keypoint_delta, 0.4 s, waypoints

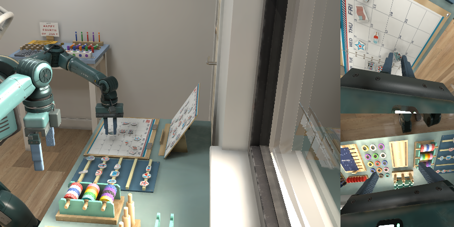R -303 499 870, 0 100 0, -5 0 100, 110. L -239 762 1517, 0 100 0, -100 0 -5, 23. Base. Camera 795, 1 41 91, 100 -2 0

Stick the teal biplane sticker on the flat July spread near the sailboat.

R500500500 L503512594505500502496501501 B500500500
